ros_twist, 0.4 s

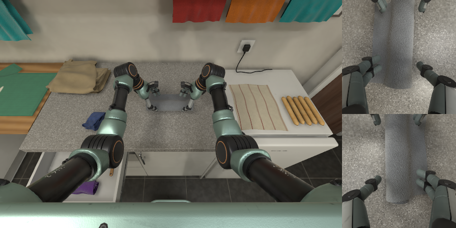R 621 -65 201, 9 44 -89, 100 0 10, 76, tips 0 -47 145, 12 46 147, -12 46 147. L 623 77 202, 9 -44 -89, -99 1 -10, 76, tips 0 47 145, 12 -46 147, -12 -46 146. Base. Head 0 56. Camera 126 0 829, 55 0 -83, 0 -100 0

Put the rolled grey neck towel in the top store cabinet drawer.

right_twist: {linear: {x: -0.003, y: -0.002, z: -0.047}, angular: {x: 0.00, y: 0.00, z: 0.00}}
right_gripper: {position: 0.076}
right_thumb: {thumb_x: 0.000, thumb_y: 0.000, thumb_z: 0.000}
right_index: {index_x: 0.000, index_y: 0.000, index_z: 0.000}
right_middle: {middle_x: 0.000, middle_y: 0.000, middle_z: 0.000}
left_twist: {linear: {x: -0.003, y: 0.001, z: -0.049}, angular: {x: 0.00, y: 0.00, z: 0.00}}
left_gripper: {position: 0.076}
left_thumb: {thumb_x: 0.000, thumb_y: 0.000, thumb_z: 0.000}
left_index: {index_x: 0.000, index_y: 0.000, index_z: 0.000}
left_middle: {middle_x: 0.000, middle_y: 0.000, middle_z: 0.000}
cmd_vel: {linear: {x: 0.000, y: 0.000}, angular: {z: 0.000}}
head: {pan: 0.00, tilt: 0.00}
